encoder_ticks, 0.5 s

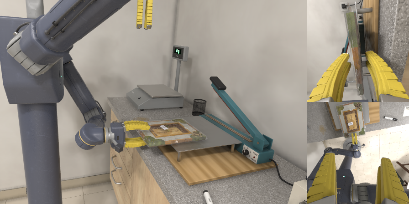R joints 132 48 -87 117 -98 134 -139, 381 -234 496, 0 0 -100, -25 -97 0, 110. L joints 30 -8 -93 100 -19 -122 -152, 435 -205 79, 100 -6 0, 0 0 -100, 43. Camera 145 -1006 479, 34 89 -29, 94 -33 7
3548,2591,1059,3379,936,3570,466,110,2385,1960,985,3189,1832,660,318,43

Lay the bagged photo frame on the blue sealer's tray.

3548,2590,1059,3379,936,3570,466,110,2382,1969,935,3302,1847,625,272,42
